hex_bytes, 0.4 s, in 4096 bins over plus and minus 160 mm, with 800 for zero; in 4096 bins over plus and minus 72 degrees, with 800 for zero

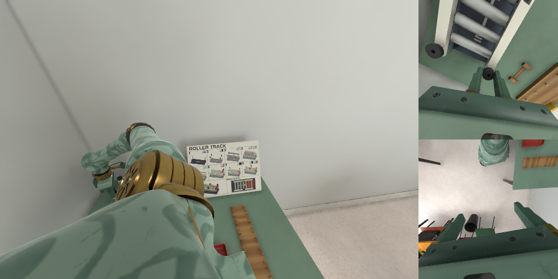R 377 86 -135, 0 100 0, -31 0 95, 110. L -475 591 451, 0 100 0, 48 0 -88, 25. Base. Head 72 32. Camera 1502, 0 52 85, 100 0 0

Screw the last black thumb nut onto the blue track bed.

8008008008008008000008058008017FF7FE804AE9800800800800800
